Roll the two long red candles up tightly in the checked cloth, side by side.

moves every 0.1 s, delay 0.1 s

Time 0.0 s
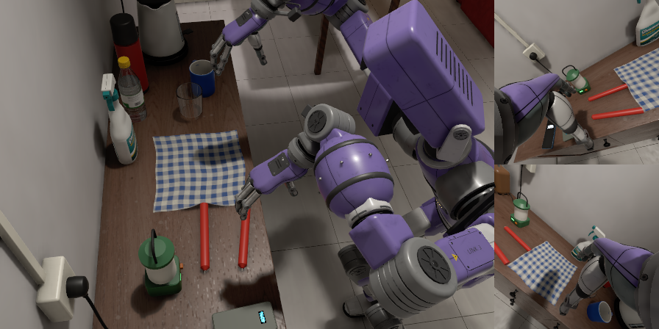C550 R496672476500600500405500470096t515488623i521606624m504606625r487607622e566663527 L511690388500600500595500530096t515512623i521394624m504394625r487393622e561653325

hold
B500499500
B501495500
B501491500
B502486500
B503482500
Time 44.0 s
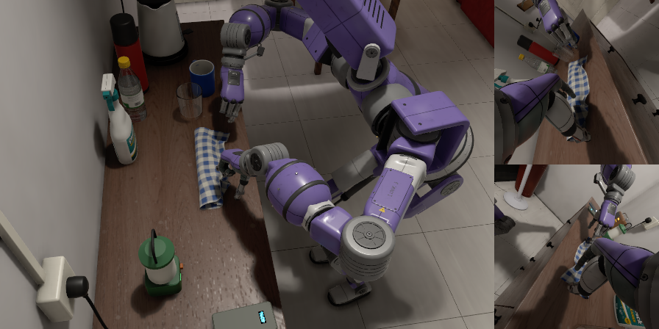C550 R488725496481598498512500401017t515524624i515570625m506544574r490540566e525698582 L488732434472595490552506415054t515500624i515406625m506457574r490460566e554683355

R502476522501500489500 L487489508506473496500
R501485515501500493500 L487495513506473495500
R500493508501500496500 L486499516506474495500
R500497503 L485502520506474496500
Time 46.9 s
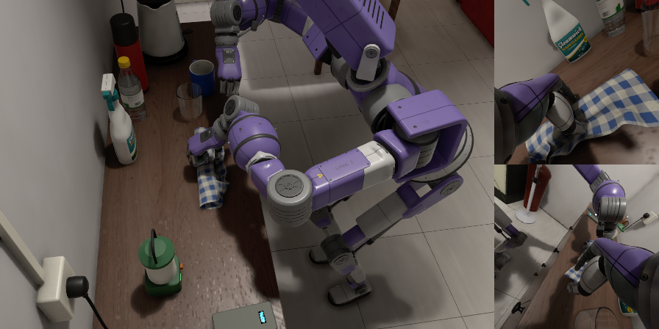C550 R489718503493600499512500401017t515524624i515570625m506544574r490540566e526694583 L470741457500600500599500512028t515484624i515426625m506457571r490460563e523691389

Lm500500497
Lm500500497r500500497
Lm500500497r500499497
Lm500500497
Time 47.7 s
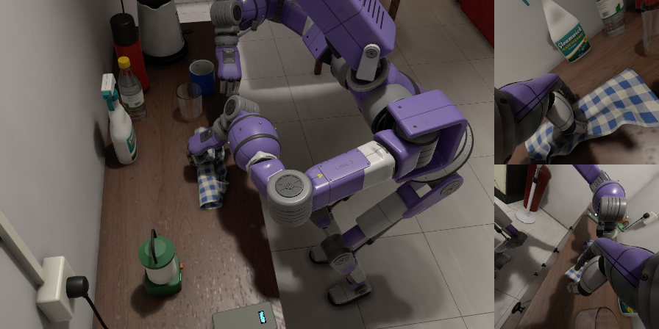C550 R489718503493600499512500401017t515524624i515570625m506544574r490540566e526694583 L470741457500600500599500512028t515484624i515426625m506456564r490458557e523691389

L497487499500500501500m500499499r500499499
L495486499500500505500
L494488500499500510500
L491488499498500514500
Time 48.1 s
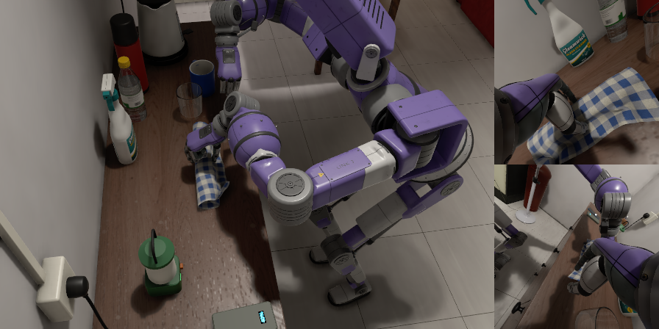C550 R489718503493600499512500401017t515524624i515570625m506544574r490540566e526694583 L468736457493600499599507512028t515484624i515426625m506455563r490457556e523689389

L488486499498500516500
L487485498498500517500e501495498
L487484498498500517500e500494500
L487484499498500517500e500497499
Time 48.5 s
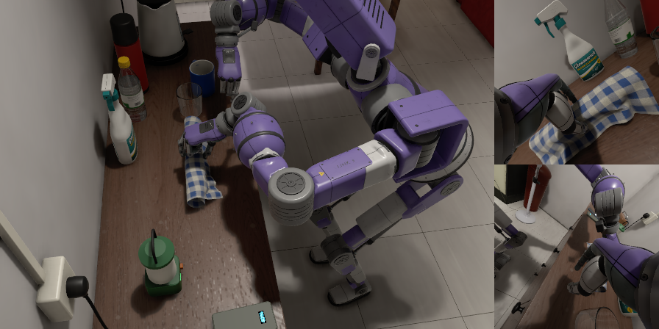C550 R489717503493600499512500401017t515524624i515570625m506544574r490540566e526694583 L462730456469595496594531511029t515485624i515426625m506455563r490457556e523688388

L486484499499500518500
L486485499498500518500
L486486498498500518500
L487486499498500517500e499500502
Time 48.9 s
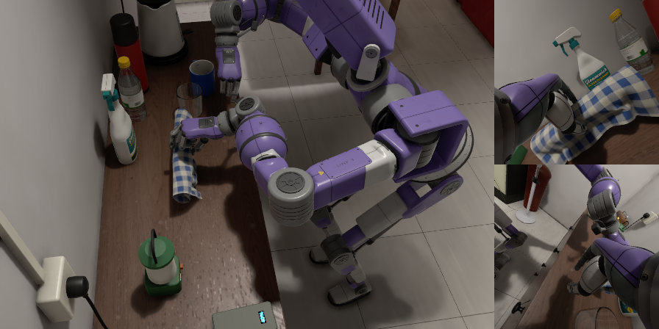C550 R489718503493600499512500401017t515524624i515570625m506544574r490540566e526694583 L455723455446584493583555510029t515485624i515427625m506455563r490457556e523689388

L487486499498500516500e499499502
L490488499499500513500e499500503
L493493499499500509500e500501500
L497497499499500505500
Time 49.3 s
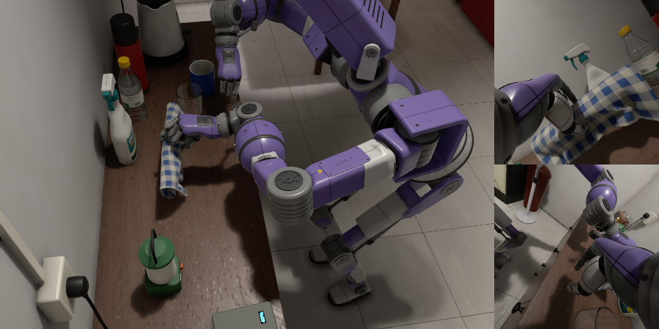C550 R489718503493600499512500401017t515524624i515570625m506544574r490540566e526694583 L450718455431572491571570509029t515485625i515427625m506455563r490457556e523688389

L499498500500500502500
hold
hold
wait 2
L500500499
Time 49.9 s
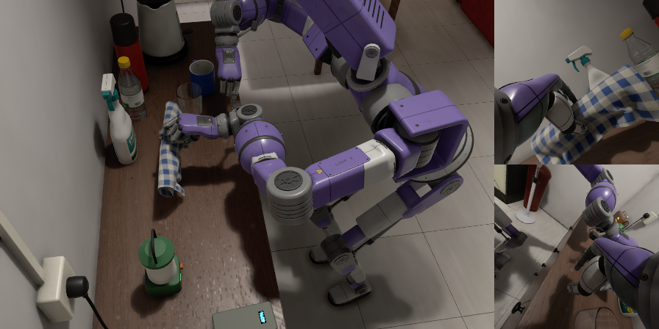C550 R489718503493600499512500401017t515524624i515570625m506544574r490540566e526694583 L450717455430571491570571509029t515485625i515427625m506455563r490457556e523689389

L500501499
hold
L500500500
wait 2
L504509500
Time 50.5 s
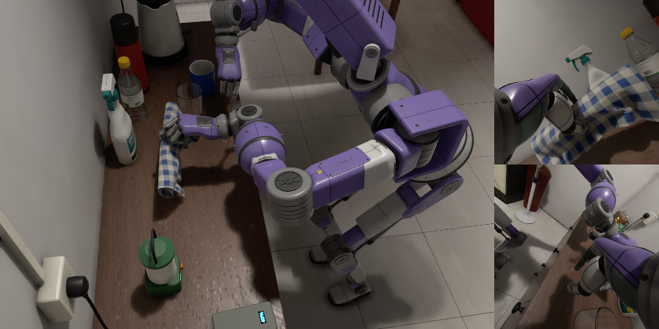C550 R489718503493600499512500401017t515524624i515570625m506544574r490540566e526694583 L450718454430571491570571509029t515485625i515427625m506455563r490457556e523689389

L508519501500500499500
L511521501500500495500e501508500
L512518502501500490500e500502500
L514516502502500486500e501500498
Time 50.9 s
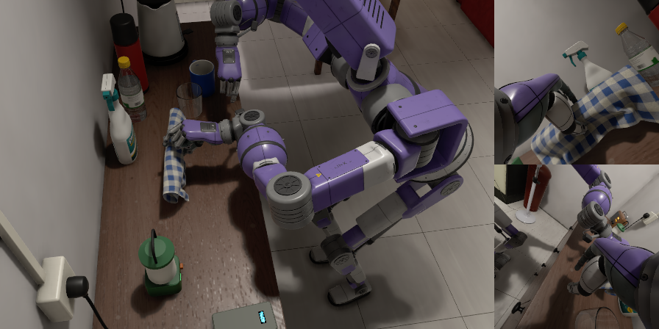C550 R489718503493600499512500401017t515524624i515570625m506544574r490540566e526694583 L453725455433574492573567509029t515485625i515427625m506455563r490457556e523692389

L516517502502500483500e501500498
L517517502502500482500e501499498
L516516502502500482500
L514513502502500481500
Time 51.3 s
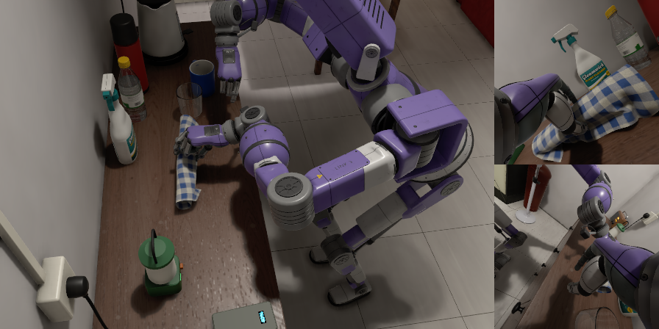C550 R489718503493600499512500401017t515524624i515570625m506544574r490540566e526694583 L461733456453588494587547511029t515485625i515427625m506455563r490457556e524692388

L512510501502500481500
L510508501502500482500
L509508501502500482500e499495501
L508506501502500484500e498494503
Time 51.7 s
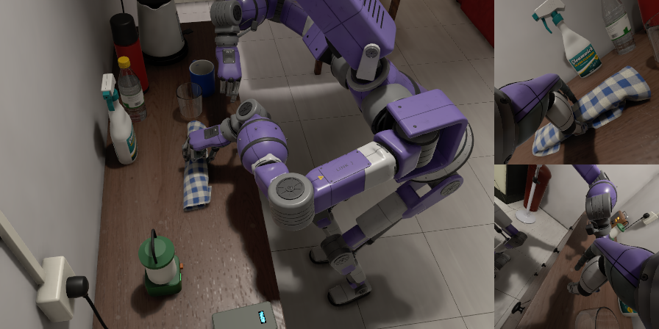C550 R489718503493600499512500401017t515524624i515570625m506544574r490540566e526694583 L467738456478598497597522512029t514485625i515427625m506455563r490457556e524691388

L506505501501500486500
L505505501501500489500
L504505501501500492500
L502503500501500496500
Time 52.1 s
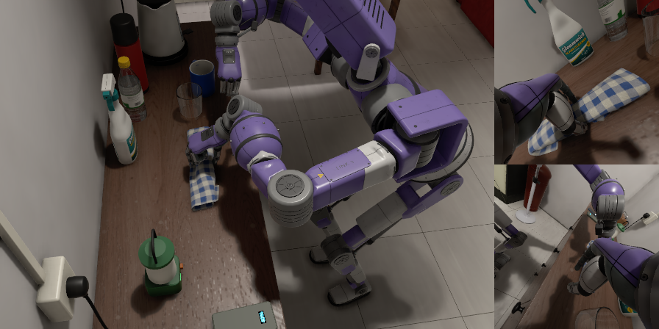C550 R489718503493600499512500401017t515524624i515570625m506544574r490540566e526694583 L470740457496600499599504512029t514485625i515427625m506455563r490457556e523691389

hold
hold
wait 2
L500499500t501491499i501507499m500501503r500501503
L500498500t501501500i500496500m500501506r500501506
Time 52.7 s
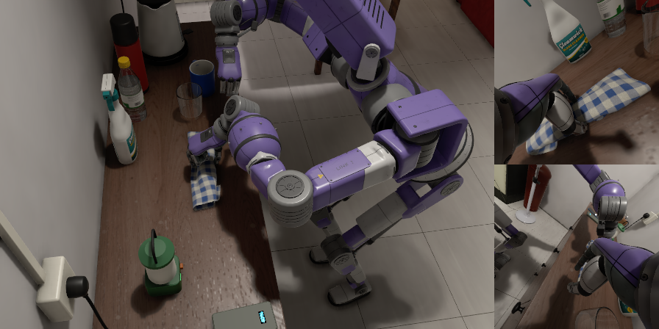C550 R489718503493600499512500401017t515524624i515570625m506544574r490540566e526694583 L470741457500600500599500512029t514485624i515427625m506455563r490457556e523691389

L500495500t501506500i500490500m500502508r500502509
L500488500t500507500i499489500m500501508r500502507
L501480498t500505500i500493500m500500506
L505472489m500499503
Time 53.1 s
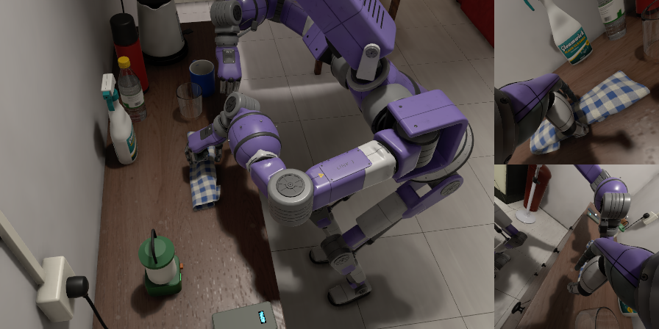C550 R489718503493600499512500401017t515524624i515570625m506544574r490540566e526694583 L471737457500600500599500512038t515490625i515416625m506457572r490460565e523690389

L511468479e510480480
L516472468
L520478461
L521482459500500499500
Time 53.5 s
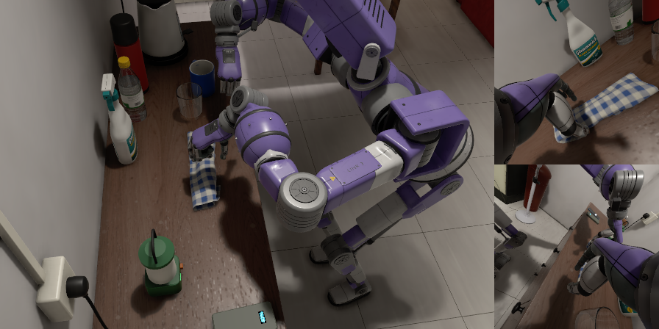C550 R489718503493600499512500401017t515524624i515570625m506544574r490540566e526694583 L477724445499600500599501512040t515491624i515415625m506457574r490460566e530683377

L521482458
L521482459e533488466
L520483461e533488471
L516486469
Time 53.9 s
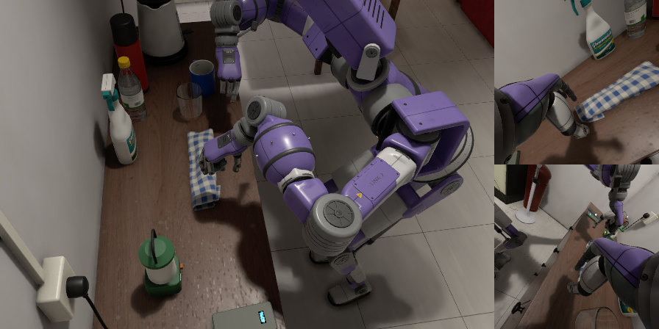C550 R489718503493600499512500401017t515524624i515570625m506544574r490540566e526694583 L486717427499600500599501512040t515491624i515415625m506457574r490460566e544679362

L510491480
L505496490
hold
L500500500
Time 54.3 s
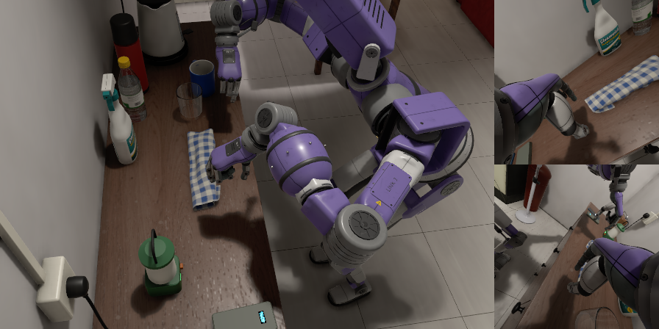C550 R489718503493600499512500401017t515524624i515570625m506544574r490540566e526694583 L489714422500600500599500512040t515491624i515415625m506457574r490460566e550678359

hold
hold
hold
hold
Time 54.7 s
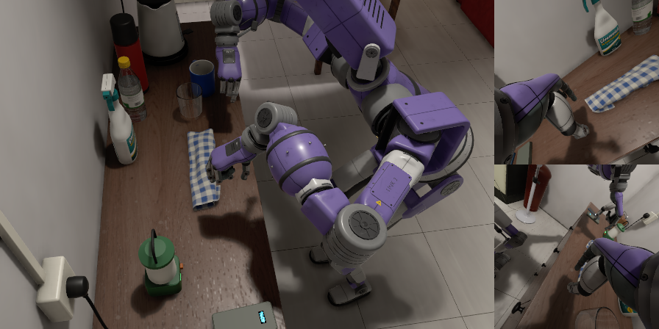C550 R489718503493600499512500401017t515524624i515570625m506544574r490540566e526694583 L489714422500600500599500512040t515491624i515415625m506457574r490460566e549678359

hold
hold
